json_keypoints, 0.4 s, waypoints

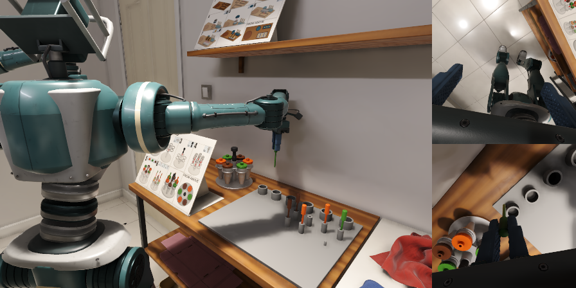R 446 -600 209, 0 0 -100, -95 -32 0, 12. L 309 170 389, 0 0 -100, 0 -100 0, 110. Base. Camera -552 -432 511, 96 8 -28, 8 -100 -1
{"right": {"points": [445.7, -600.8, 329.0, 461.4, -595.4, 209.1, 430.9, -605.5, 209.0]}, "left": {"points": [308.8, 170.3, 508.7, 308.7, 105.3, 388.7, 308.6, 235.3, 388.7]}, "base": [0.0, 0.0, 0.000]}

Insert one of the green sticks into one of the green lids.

{"right": {"points": [546.4, -485.1, 356.9, 555.8, -481.7, 236.9, 536.7, -487.6, 236.9]}, "left": {"points": [308.9, 170.3, 509.1, 308.8, 105.3, 389.1, 308.7, 235.3, 389.1]}}
